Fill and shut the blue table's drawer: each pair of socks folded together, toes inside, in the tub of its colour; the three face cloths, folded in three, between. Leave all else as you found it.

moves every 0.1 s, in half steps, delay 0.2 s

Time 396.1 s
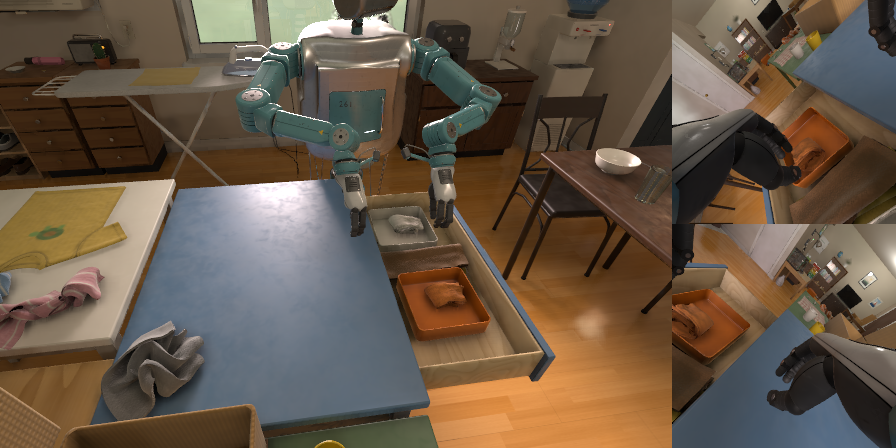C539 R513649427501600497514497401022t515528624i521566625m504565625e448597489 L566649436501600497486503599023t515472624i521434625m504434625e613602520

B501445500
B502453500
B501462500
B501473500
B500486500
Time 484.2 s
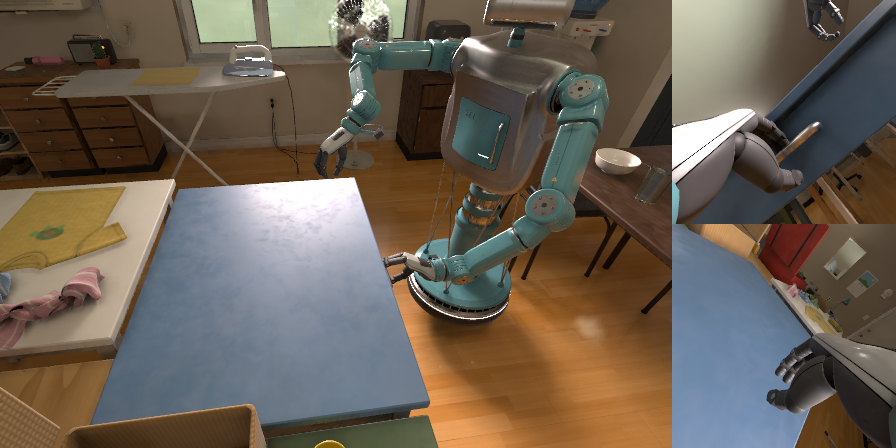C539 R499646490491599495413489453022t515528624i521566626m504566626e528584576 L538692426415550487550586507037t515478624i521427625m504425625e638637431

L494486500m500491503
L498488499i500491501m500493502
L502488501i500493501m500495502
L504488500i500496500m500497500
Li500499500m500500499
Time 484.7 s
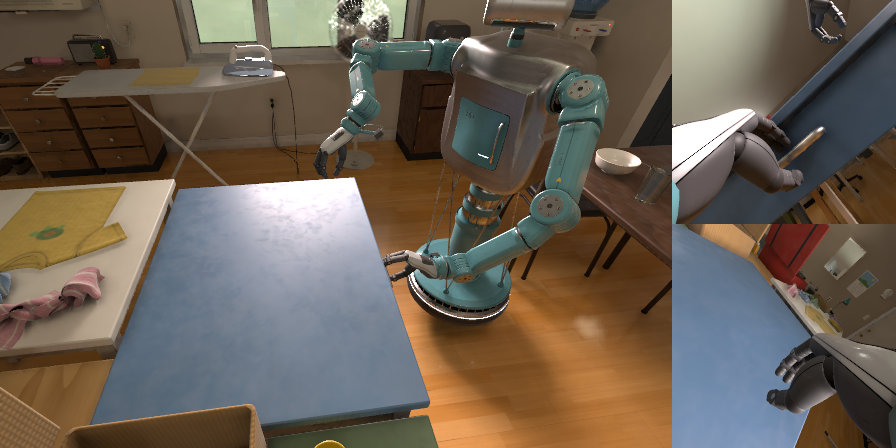C539 R499646490491599495413489453022t515528624i521566626m504566626e528584576 L539690426414550487549587507042t515478624i521421626m504421628e640636429

L500494500i500505499m500501499
Li500509499m500501500
Li500509499m500502500
Lm500502499
L506498500m500503499
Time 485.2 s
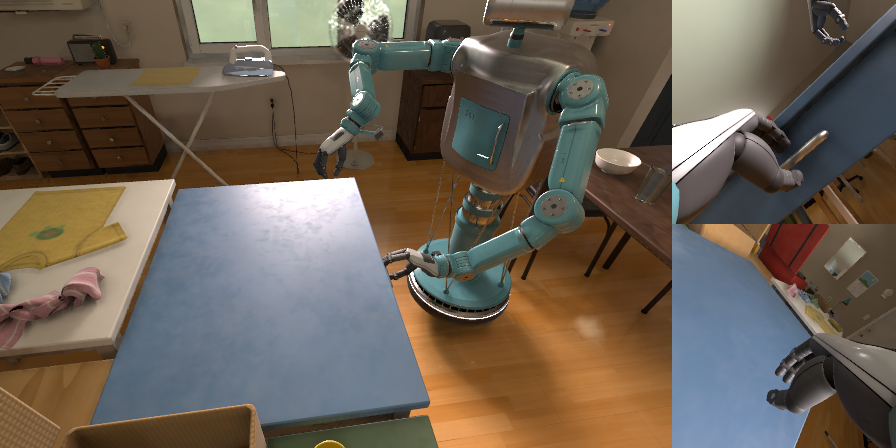C539 R499647490491599495413489453022t515528624i521566626m504566626e528584576 L540689426414550487549587507039t515478624i521425626m504424627e642635428

L514494502m500503499
L527486502m500503499
L536478506
L543476507
L544478509499502502500
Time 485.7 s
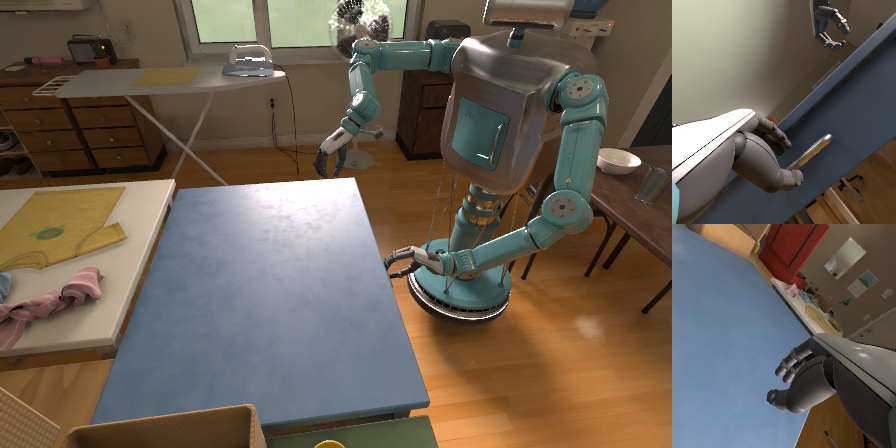C539 R499647490491599495413489453022t515528624i521566626m504566626e528584576 L544686426414550487549587507035t515478624i521428625m504428625e645634425

L544478509500502504500
L541476510
L543478511498500504500
L540478512498500504500
L530484510
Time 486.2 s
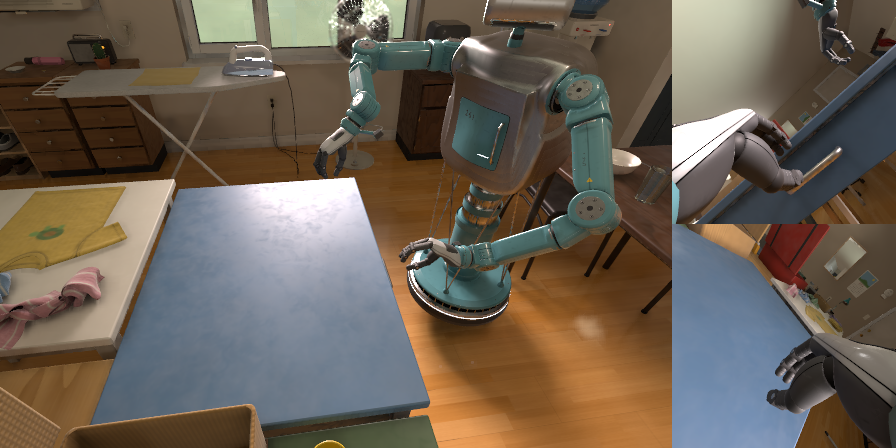C539 R499647490491599495413489453022t515528624i521566626m504566626e528584576 L555680429413548487548587507034t515478624i521428625m504428625e657630420

L517490505e509490493
L507496503e500494496
hold
hold
hold
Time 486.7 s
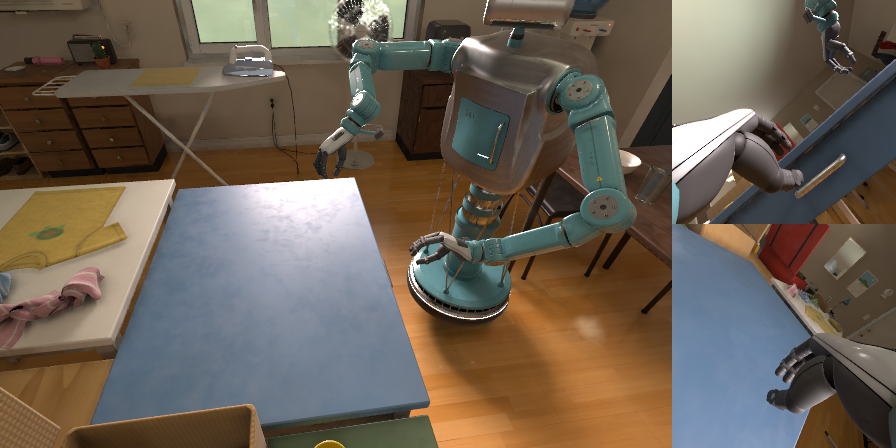C539 R499647490491599495413489453022t515528624i521566626m504566626e528584576 L561677431413547487547588507034t515478624i521428625m504428625e662627417

R504496502t500495500i500505500m500505500 L503500499t500506500i500494500m500494500
R509494504t500489500i500511500m500511500 L503498499t500511500i500489500m500489500
R517486505t500485500i500515500m500515500 L506496500t500516500i500484500m500484500
R524482505t500483500i500517500m500517500 L508494501t500518500i500483500m500483500
R527480509t500483500i500516500m500516500 L510494502
R529480509 L510494502
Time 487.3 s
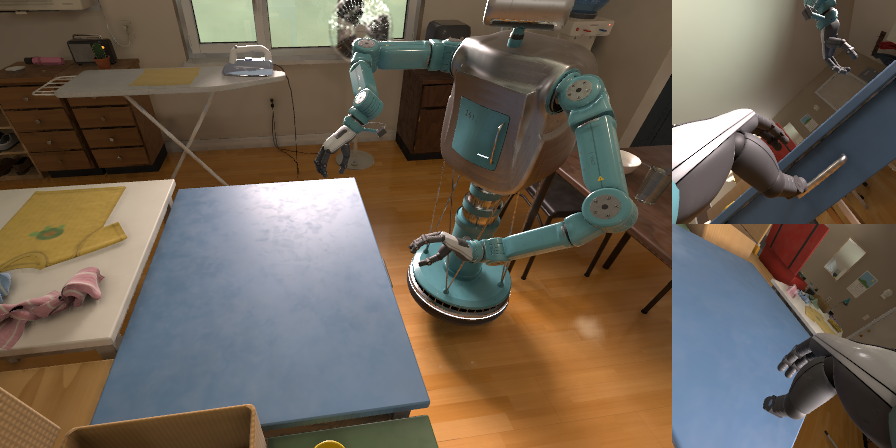C539 R502645491491599495413489453048t515516625i521579626m504579626e527583577 L562676431413547487547588507061t515491625i521414626m504414625e663627417

R527478509 L510494502
R527478507 L510494502
R527480507 L510494502
R529480509 L510494502
R529480509 L510492502
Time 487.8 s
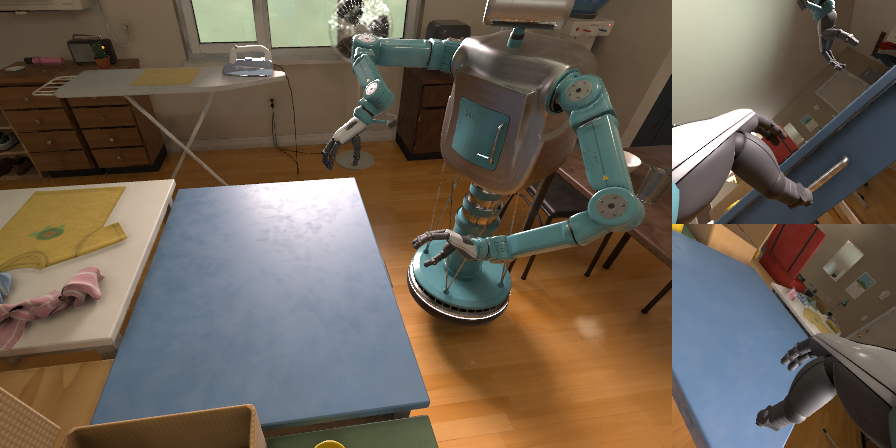C539 R509639493491599495413489453075t515501625i521592626m504592626e527580580 L565675431413547487547588507080t515501624i521406626m504406625e665625416

R527480509e501482503 L511494500
R519484506 L508496501
R512492503 L504498502
R506496502
hold
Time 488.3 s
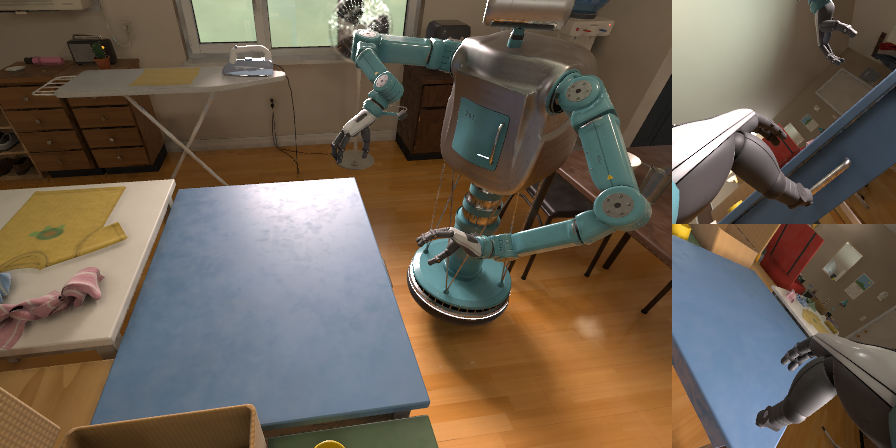C539 R516634495491599495413489453075t515501625i521592626m504592626e527577581 L567673432413547487547588507080t515501624i521406626m504406625e667624415

hold
hold
hold
hold
hold
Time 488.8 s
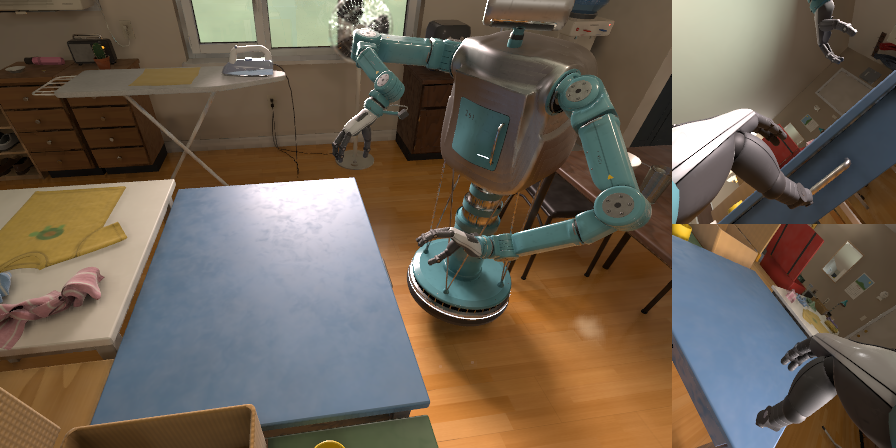C539 R516634495491599495413489453075t515501625i521592626m504592626e527577581 L567673432413547487547588507080t515501624i521406626m504406625e668624415

hold
hold
hold
hold
hold
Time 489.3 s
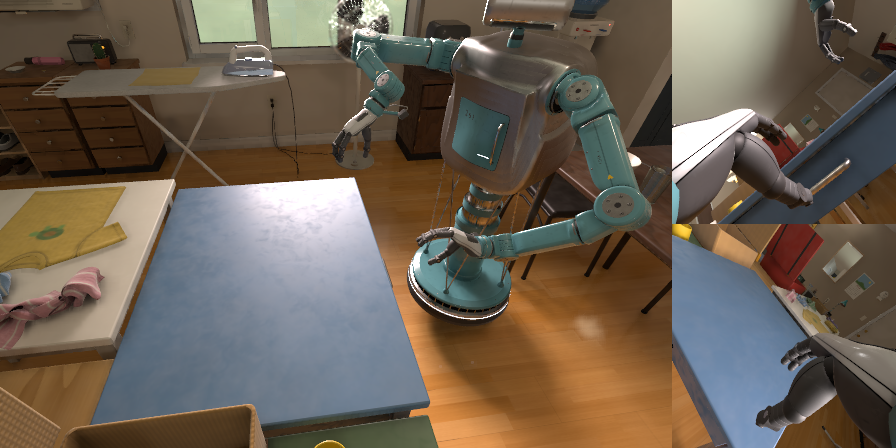C539 R516634495491599495413489453075t515501625i521592626m504592626e527577581 L567673432413547487547588507080t515501624i521406626m504406625e668624415

done
